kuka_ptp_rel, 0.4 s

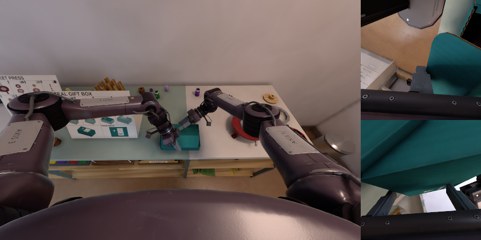R joints 69 9 -101 31 -65 65 45, 521 -1 97, -37 82 -44, -76 0 64, 98. L joints 80 32 -103 100 -58 19 73, 365 10 119, -36 -42 -83, 92 0 -40, 0. Torso joints 801. Base. Head 0 54. Camera 130 0 701, 58 0 -81, 0 -100 0

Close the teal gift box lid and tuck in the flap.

R: PTP_REL {A1 0.09, A2 0.25, A3 0.52, A4 0.39, A5 -0.44, A6 -0.45, A7 -0.14}
R: GRIP(96.2)
L: PTP_REL {A1 0.44, A2 3.25, A3 -3.31, A4 8.66, A5 7.62, A6 -16.89, A7 -1.83}
SET_torso({t1 -1.9})
